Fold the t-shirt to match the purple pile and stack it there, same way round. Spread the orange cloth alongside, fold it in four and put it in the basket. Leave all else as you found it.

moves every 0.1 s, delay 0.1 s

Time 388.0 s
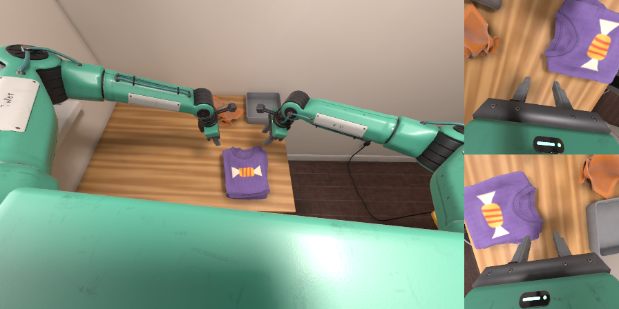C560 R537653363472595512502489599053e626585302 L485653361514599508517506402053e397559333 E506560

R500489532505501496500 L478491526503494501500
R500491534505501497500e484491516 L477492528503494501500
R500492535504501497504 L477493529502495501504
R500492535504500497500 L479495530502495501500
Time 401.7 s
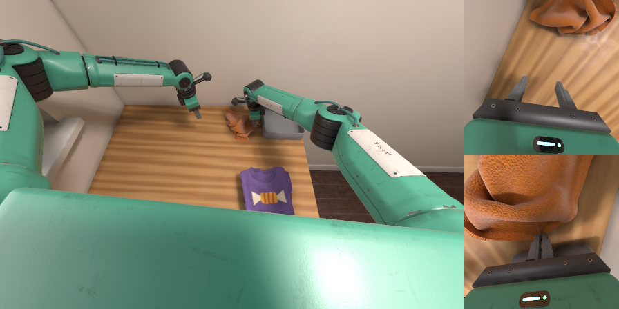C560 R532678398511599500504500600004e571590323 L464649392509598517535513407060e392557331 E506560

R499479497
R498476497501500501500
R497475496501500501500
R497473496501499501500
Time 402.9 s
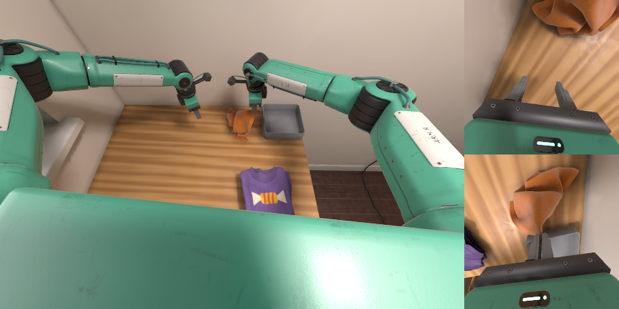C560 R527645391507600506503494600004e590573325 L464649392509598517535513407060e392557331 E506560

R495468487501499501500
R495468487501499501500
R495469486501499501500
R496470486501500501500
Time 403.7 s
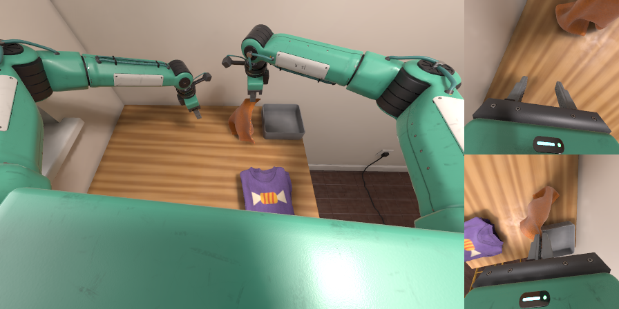C560 R522619381503599510501490600004e599561324 L464649392509598517535513407060e392557331 E506560

R496475487501500501500
R496477488502500501500
R496477489502499501500
R496479489
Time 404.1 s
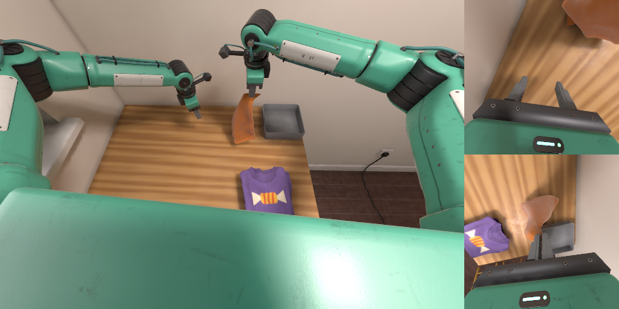C560 R520609376502599512501488599004e600556324 L464649392509598517535513407060e392557331 E506560

R496481490501500501500
R497483491501500501500
R498484491
R498486492501499501500
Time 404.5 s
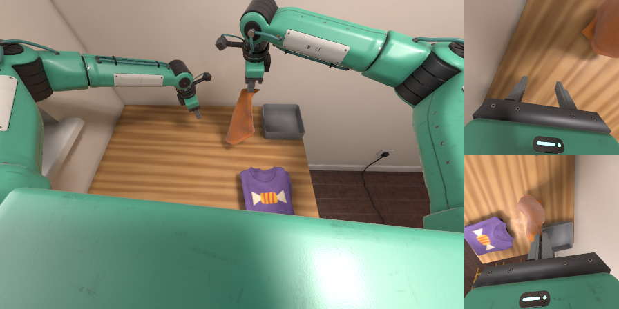C560 R518601372501599513500487599004e601553324 L464649392509598517535513407060e392557331 E506560

R498488494
R499493496
hold
hold
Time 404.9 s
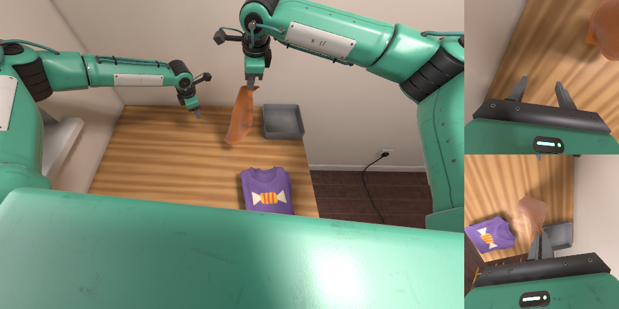C560 R517597370500599513500487599004e601552324 L464649392509598517535513407060e392557331 E506560

hold
hold
hold
hold
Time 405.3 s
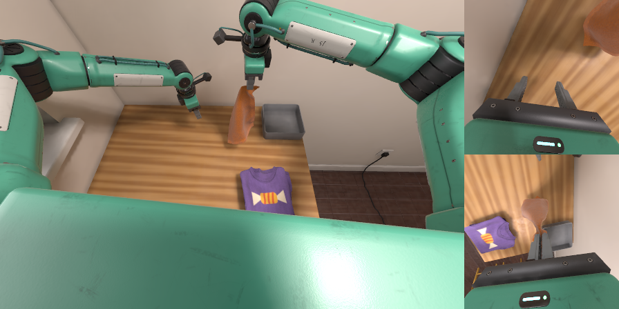C560 R517597370500599513500487599004e601552324 L464649392509598517535513407060e392557331 E506560

hold
hold
hold
hold
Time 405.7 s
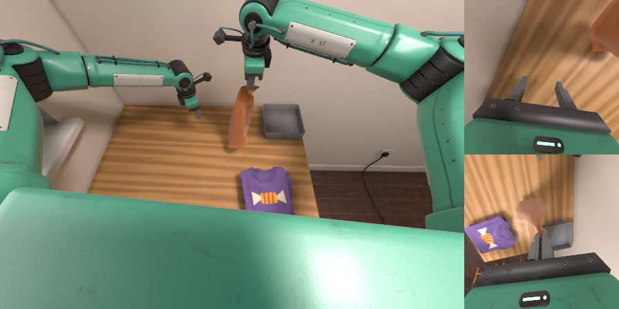C560 R517597370500599513500487599004e601552324 L464649392509598517535513407060e392557331 E506560

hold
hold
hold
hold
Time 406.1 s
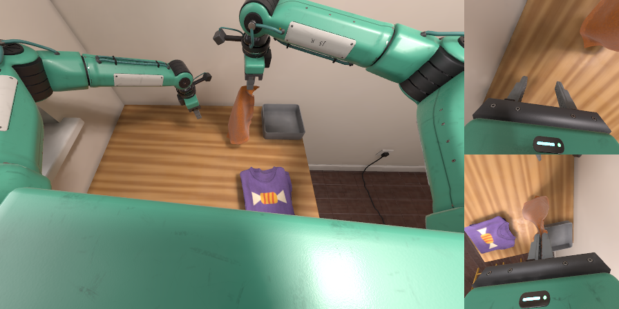C560 R517597370500599513500487599004e601552324 L464649392509598517535513407060e392557331 E506560

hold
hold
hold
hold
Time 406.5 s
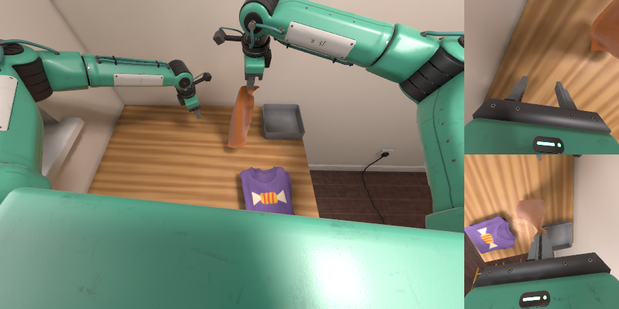C560 R517597370500599513500487599004e601552324 L464649392509598517535513407060e392557331 E506560

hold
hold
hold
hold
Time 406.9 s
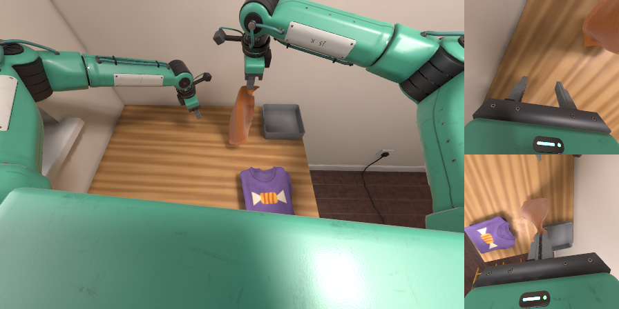C560 R517597370500599513500487599004e601552324 L464649392509598517535513407060e392557331 E506560

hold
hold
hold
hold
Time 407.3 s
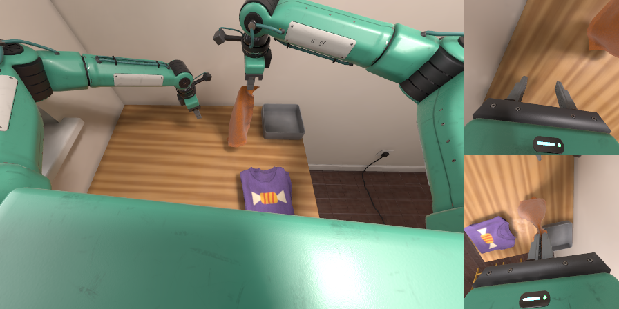C560 R517597370500599513500487599004e601552324 L464649392509598517535513407060e392557331 E506560

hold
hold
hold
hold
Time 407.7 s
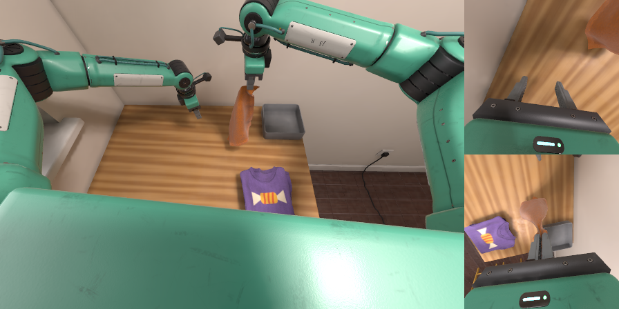C560 R517597370500599513500487599004e601552324 L464649392509598517535513407060e392557331 E506560

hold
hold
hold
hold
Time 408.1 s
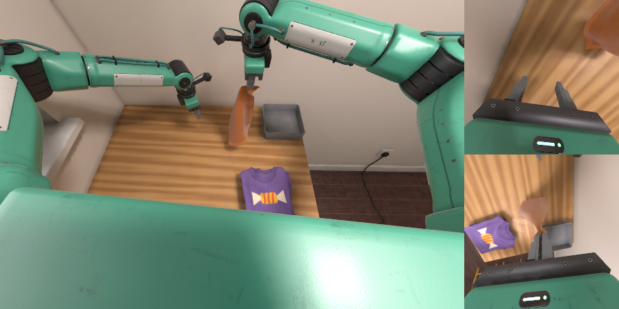C560 R517597370500599513500487599004e601552324 L464649392509598517535513407060e392557331 E506560

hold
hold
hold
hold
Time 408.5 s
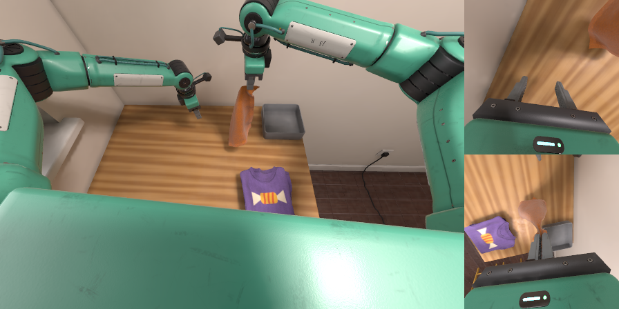C560 R517597370500599513500487599004e601552324 L464649392509598517535513407060e392557331 E506560

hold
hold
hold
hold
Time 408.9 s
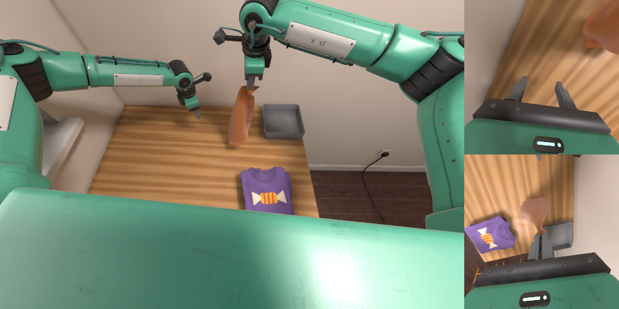C560 R517597370500599513500487599004e601552324 L464649392509598517535513407060e392557331 E506560

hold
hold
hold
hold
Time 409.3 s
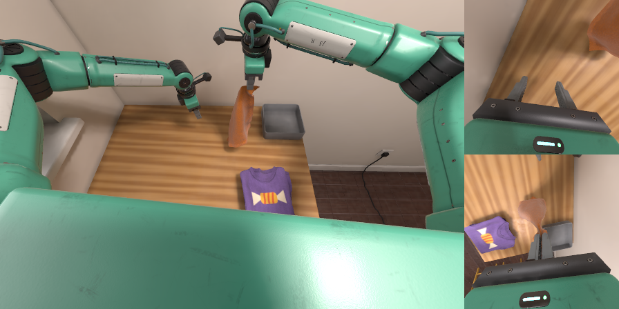C560 R517597370500599513500487599004e601552324 L464649392509598517535513407060e392557331 E506560

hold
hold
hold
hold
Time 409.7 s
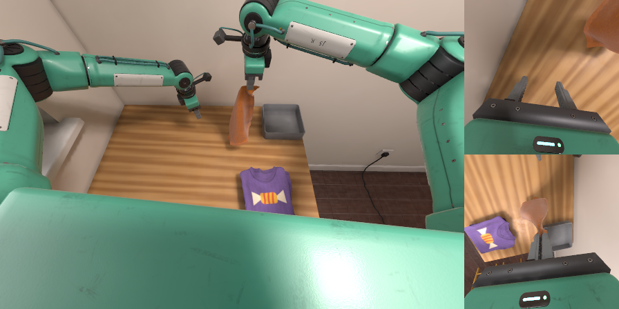C560 R517597370500599513500487599004e601552324 L464649392509598517535513407060e392557331 E506560

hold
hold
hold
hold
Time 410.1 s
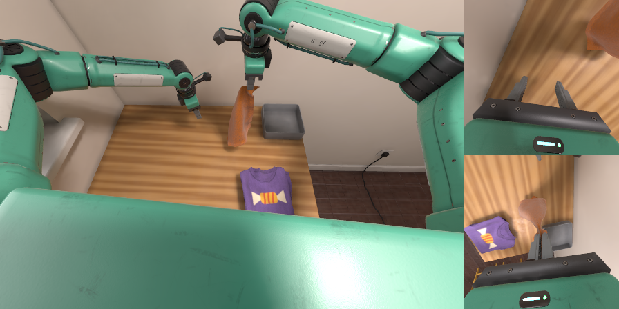C560 R517597370500599513500487599004e601552324 L464649392509598517535513407060e392557331 E506560

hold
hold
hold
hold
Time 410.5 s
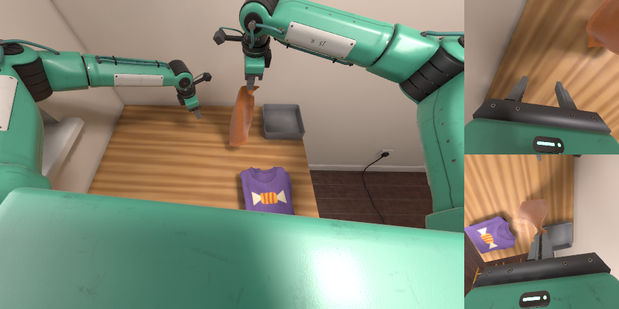C560 R517597370500599513500487599004e601552324 L464649392509598517535513407060e392557331 E506560

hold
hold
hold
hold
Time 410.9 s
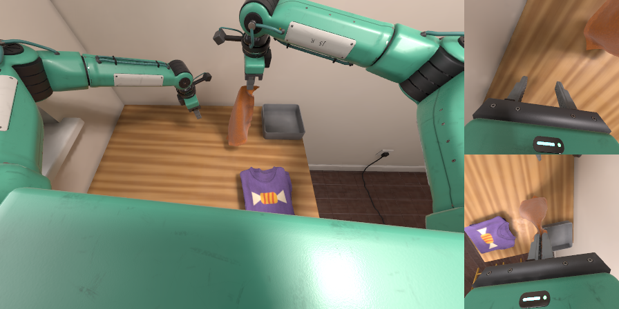C560 R517597370500599513500487599004e601552324 L464649392509598517535513407060e392557331 E506560

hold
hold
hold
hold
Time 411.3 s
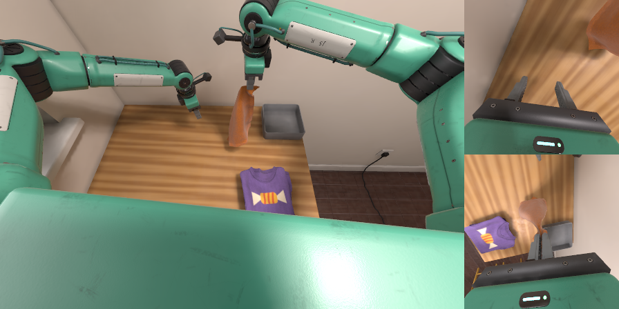C560 R517597370500599513500487599004e601552324 L464649392509598517535513407060e392557331 E506560

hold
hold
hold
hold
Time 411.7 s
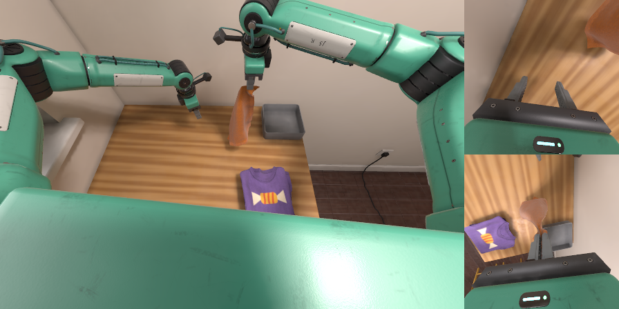C560 R517597370500599513500487599004e601552324 L464649392509598517535513407060e392557331 E506560

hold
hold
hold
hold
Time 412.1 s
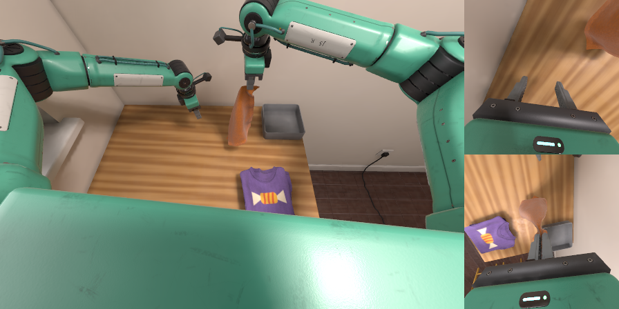C560 R517597370500599513500487599004e601552324 L464649392509598517535513407060e392557331 E506560

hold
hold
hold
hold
